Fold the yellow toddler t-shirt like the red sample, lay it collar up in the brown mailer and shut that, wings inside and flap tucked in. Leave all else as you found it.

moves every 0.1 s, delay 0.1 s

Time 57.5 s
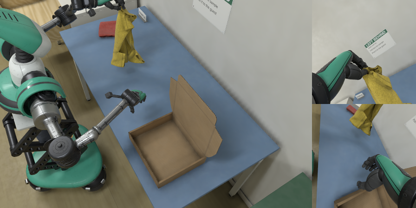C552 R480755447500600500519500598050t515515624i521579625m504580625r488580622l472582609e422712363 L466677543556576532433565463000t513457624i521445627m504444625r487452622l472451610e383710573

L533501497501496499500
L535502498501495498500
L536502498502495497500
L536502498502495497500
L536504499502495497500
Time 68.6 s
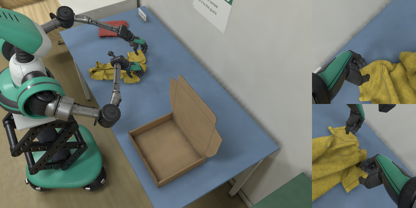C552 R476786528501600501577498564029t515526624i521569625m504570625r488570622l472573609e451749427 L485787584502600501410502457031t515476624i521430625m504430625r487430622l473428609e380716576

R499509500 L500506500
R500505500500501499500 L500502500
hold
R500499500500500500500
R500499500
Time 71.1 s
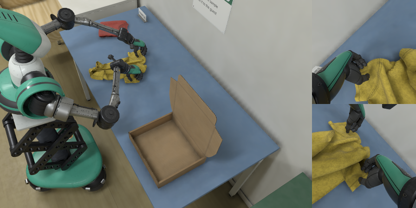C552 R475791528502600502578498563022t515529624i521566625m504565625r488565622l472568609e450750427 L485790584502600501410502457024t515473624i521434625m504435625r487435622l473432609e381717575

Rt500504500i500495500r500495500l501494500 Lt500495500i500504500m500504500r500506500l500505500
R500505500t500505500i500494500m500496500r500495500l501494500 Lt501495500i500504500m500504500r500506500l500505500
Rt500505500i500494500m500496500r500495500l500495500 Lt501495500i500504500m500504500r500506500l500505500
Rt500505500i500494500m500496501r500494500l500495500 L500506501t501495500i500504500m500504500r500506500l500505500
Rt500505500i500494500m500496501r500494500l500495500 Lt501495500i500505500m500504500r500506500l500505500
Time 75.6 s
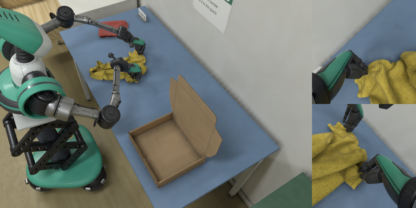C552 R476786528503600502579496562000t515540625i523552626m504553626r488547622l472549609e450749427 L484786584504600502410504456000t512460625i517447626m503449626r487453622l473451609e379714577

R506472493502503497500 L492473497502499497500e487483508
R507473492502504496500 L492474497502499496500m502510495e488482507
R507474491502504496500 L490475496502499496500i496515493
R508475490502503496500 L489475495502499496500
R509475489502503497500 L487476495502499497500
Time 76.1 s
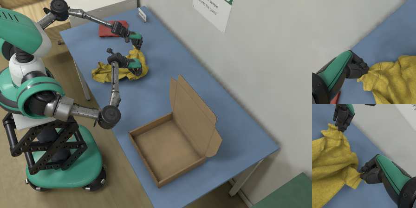C552 R480771524510599506582488557000t514540625i523553626m503552625r488547622l472549609e452744423 L480771582511599506412513455000t513457625i524451625m503447626r487453622l473451609e371704582

R510476488503503497500 L487477494502499497500
R512477487503503497500e503489488 L486477494502499497500i495513494
R512478487502503496500 L485477494501499496500
R513478486502504496500 L484478494501499496500e483487506
R512481485502503497500 L484480493502499497500t505471486e483490505
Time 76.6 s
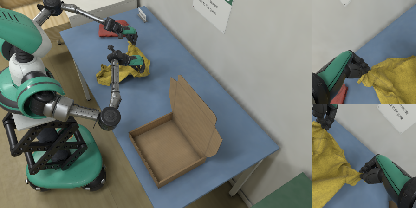C552 R485760518516598509583481552000t514540625i523553626m503552626r488547622l472549609e453740418 L474760580517598509413519454000t514456624i526453624m503447626r487453622l473451609e364700586

R512483486502503497500 L485482493502499498500i494510495e484490504
R512485487502502497500 L486485494501499498500
R509488491501502498500 L489488496501500498500
R506493493 L492493497
R503496497500501499500 L496495499
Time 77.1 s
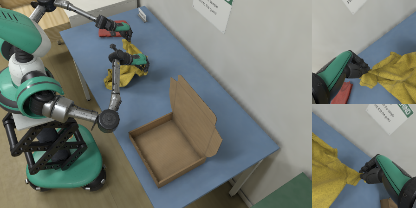C552 R491751511522597512584475548000t514540625i523553626m503552626r488547622l472549609e453737413 L467752577522597512415525453000t514455624i526453624m503447626r487453622l473451609e356696588

L499498499500500500500
hold
hold
L500500500
hold
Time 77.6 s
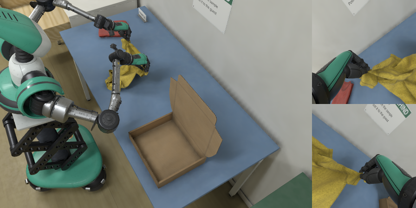C552 R492750511523597511585475547000t514540625i523553626m503552626r488547622l472549609e453737413 L466750576522597512415525453000t514455624i526453624m503447626r487453622l473451609e355695588

hold
hold
hold
hold
hold
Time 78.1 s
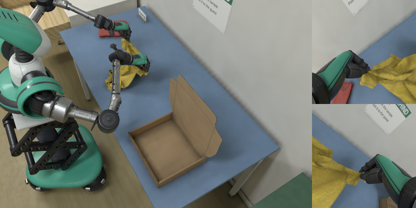C552 R491750511523597511585475547000t514540625i523553626m503552626r488547622l472549609e453737413 L466751577522597512415525453000t514455624i526453624m503447626r487453622l473451609e355695588

hold
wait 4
R498494497501500500500 L496494498501500499500
R496488495502500499500 L491488496501500498500
R493480492502500497500 L485480493502500497500
R491476490502500496500 L481475492502500497500
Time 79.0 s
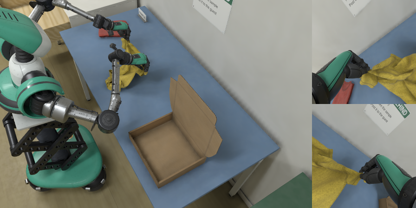C552 R491748510524596513584473546000t514541625i523553626m503552626r488547622l472549609e453736411 L464748576524596513416527454000t514455624i526453624m503447626r487453622l473451609e352694589

R489471489502500496500 L479471491502500496500
R489469488503500496500 L479469491503500495500e478492502
R490467489503500495500e501489491 L479468491503500495500e478491501
R490467489503500495500e501488492 L480468492503500496500e480492500
R490465490503500495500e501486494 L481465493503500496500e481493500
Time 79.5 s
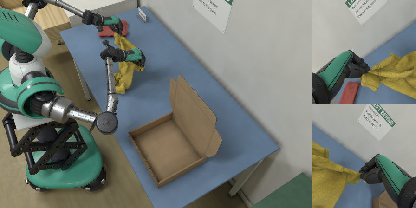C552 R486733504531593517582464545000t514541625i523553626m503552626r488547622l472549609e454731406 L454733571532593518418536455000t514455624i526453624m503447626r487453622l473451609e341691590

R489466490503500496500 L481466493503500496500e483494499
R490464491503500496500 L483465493503500495500e482494499
R491465492503500495500 L484464494503500495500
R492465492503500494500 L485464495503500495500
R491463492503500494500 L485463495503500495500
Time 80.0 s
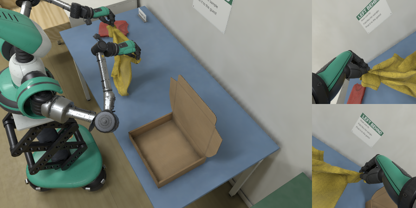C552 R481715500539589522578455543000t514541625i523553626m503553626r488547622l472549609e454725405 L445715568540589523422546457000t514455624i526453624m503447626r487453622l473451609e332688590

R491463493503500495500 L486464496503500495500
R492463494503500495500 L487464496503500495500
R493467495503500495500 L489467497503500495500e489493497
R494471495502500495500 L491471497502500495500
R496477496502500497500 L493477498502500496500
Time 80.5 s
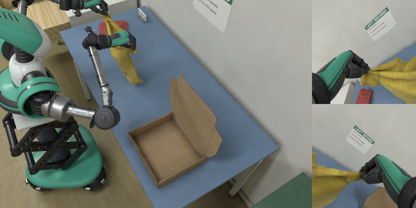C552 R477698497547584527574446541000t514541625i523553626m503553626r488547622l472549609e455720407 L439698567547584527426554459000t514455624i526453624m503447626r487453622l473451609e327687589

R497484498501500498500 L495484499
R499492499 L498492500
L500497500
R500499500
hold
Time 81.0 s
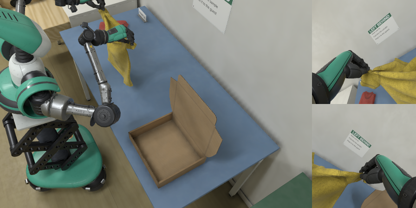C552 R476691496550582528572443540000t514541625i523553626m503553626r488547622l472549609e455717408 L437691566550582528428557460000t514455624i526453624m503447626r487453622l473451609e325685589

hold
hold
hold
hold
hold
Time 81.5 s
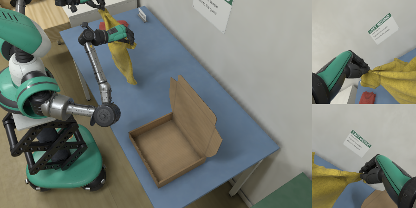C552 R476691496550582528572443540000t514541625i523553626m503553626r488547622l472549609e455717408 L437691566550582528428557460000t514455624i526453624m503447626r487453622l473451609e325685589

hold
hold
hold
hold
hold
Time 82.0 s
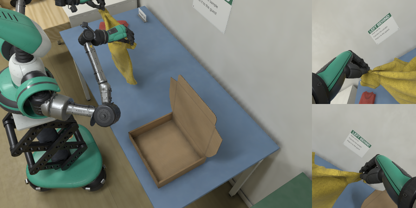C552 R476691496550582528572443540000t514541625i523553626m503553626r488547622l472549609e455717408 L437691566550582528428557460000t514455624i526453624m503447626r487453622l473451609e325685589

hold
hold
hold
hold
hold
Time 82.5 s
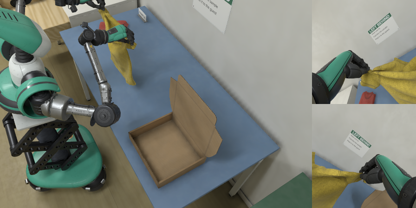C552 R476691496550582528572443540000t514541625i523553626m503553626r488547622l472549609e455717408 L437691566550582528428557460000t514455624i526453624m503447626r487453622l473451609e325685589

hold
hold
hold
hold
hold
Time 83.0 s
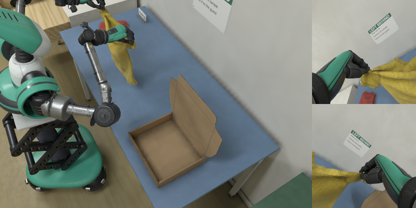C552 R476691496550582528572443540000t514541625i523553626m503553626r488547622l472549609e455717408 L437691566550582528428557460000t514455624i526453624m503447626r487453622l473451609e325685589

hold
hold
hold
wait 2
R495500496500500501500 L494499497
R489500493499500502500 L488499495499500502500e497507503
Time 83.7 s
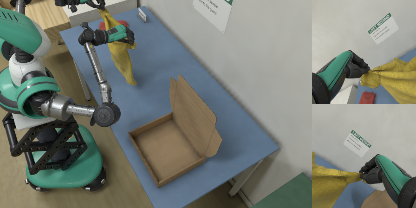C552 R476691496550582528572443540000t514541625i523553626m503553626r488547622l472549609e455717408 L437691566550582528428557460000t514455624i526453624m503447626r487453622l473451609e325685589

R482500488498500503500 L480499491498500504500
R477500485497500505500e499492496 L475500489497500505500
R474501483496500507500e498488493 L471499487496500506500e491504500
R472502482495500508500e496482489 L470501486496500508500e493505501
R472505482495500509500e494479485 L470503486495500509500
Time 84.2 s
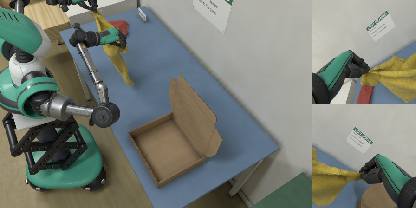C552 R464692488541588524577452543000t514541625i523553626m503553626r488547622l472549609e454713405 L424692560542588523423548458000t514455624i526453624m503447626r487453622l473451609e321689590

R473509482494500509500e492479482 L471504486495500510500
R476515484494500509500e491483480 L473508488495500510500
R479520486495500509500e492491482 L477515490495500509500e498507502
R486527490496500507500 L485524493496500507500
R493530495498500505500 L493529497497500505500
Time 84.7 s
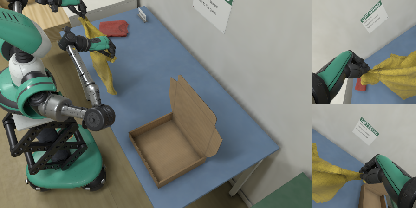C552 R452701481529594516583467546000t514541625i523553626m503552625r488547622l472549609e451707396 L411698554529594516417533454000t514455624i526453624m503447627r487453622l473451609e318691590

R504532502499500502500 L504531502499500502500
R513529507501500499500 L513529507500500499500
R519526511501500498500 L520526511501500498500
R522523513501500498500 L523523513501500498500
R522522513501500498500 L523522513502500497500
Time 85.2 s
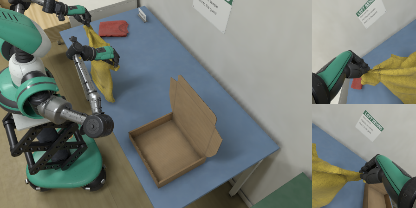C552 R457715484528595516583467546000t514541625i523553626m503552625r488547622l472549609e449713392 L416711557528595516417532454000t514455624i526453624m503447627r487453622l473451609e318696592

R522523513502500497500 L523523513502500497500
R521523512502500497500 L522523512501500497500
R521523512502500497500 L522523513501500497500
R522523512502500497500 L523523513502500497500e509504502
R523522513502500497500e500508500 L523523513502500497500
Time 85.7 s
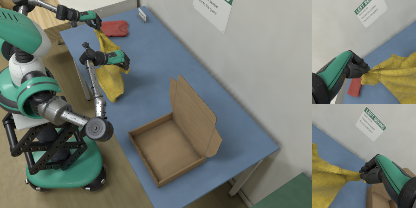C552 R470727491533593518581462545000t514541625i523553626m503552625r488547622l472549609e449721391 L430725565533593518419537455000t514455624i526453624m503447627r487453622l473451609e324700594

R523522512 L523521513501500497500
R522521512502500498500 L523522514501500497500
R522521513502500497500 L523522513501500497500
R522522513502500497500 L523522513502500497500
R522522513502500497500 L523522514502500497500e514503501
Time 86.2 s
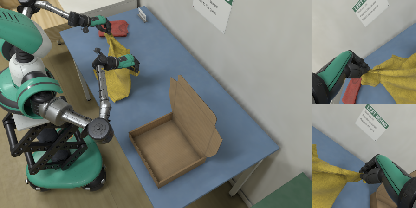C552 R482739497536591520579458544000t514541625i523553626m503552626r488547622l472549609e449726393 L442736571536591520420542456000t514455624i526453624m503447627r487453622l473451609e330704595

R522522512502500497500 L523522514501500497500
R522522512502500497500 L523523513501500497500
R522523512502500497500 L522524513501500497500
R521523512 L522524513501500497500
R521523512501500498500 L522524513501500497500
